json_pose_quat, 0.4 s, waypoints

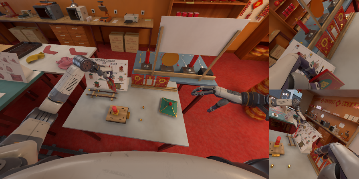R 370 -349 1118, 10 47 -88, 64 64 42, 96, tips 15 -12 123, 21 106 124, 4 106 125, -13 107 122, -28 104 102. L 595 186 1059, 2 -2 -100, -79 61 -3, 2, tips 15 -38 125, 24 -55 126, 6 -55 125, -10 -42 58, -22 -41 53. Base. Head 0 51. Camera 127 3 1525, 63 0 -78, 0 -100 0
{"right": {"position": [0.370, -0.349, 1.118], "rotation": [0.038, -0.343, -0.906, -0.245], "gripper": 0.096, "thumb": [0.015, -0.012, 0.123], "index": [0.021, 0.106, 0.124], "middle": [0.004, 0.106, 0.125], "ring": [-0.013, 0.107, 0.122], "little": [-0.028, 0.104, 0.102]}, "left": {"position": [0.595, 0.186, 1.059], "rotation": [0.003, -0.443, 0.897, -0.014], "gripper": 0.002, "thumb": [0.015, -0.038, 0.125], "index": [0.024, -0.055, 0.126], "middle": [0.006, -0.055, 0.125], "ring": [-0.010, -0.042, 0.058], "little": [-0.022, -0.041, 0.053]}, "base": [0.000, 0.000, 0.000], "head": [0.002, 0.895]}

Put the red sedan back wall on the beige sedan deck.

{"right": {"position": [0.370, -0.351, 1.118], "rotation": [0.037, -0.343, -0.905, -0.247]}, "left": {"position": [0.594, 0.184, 1.060], "rotation": [0.003, -0.442, 0.897, -0.012], "gripper": 0.000, "thumb": [0.015, -0.046, 0.123], "index": [0.023, -0.050, 0.125], "middle": [0.006, -0.050, 0.123], "little": [-0.021, -0.040, 0.053]}, "base": [0.004, 0.023, 0.120]}
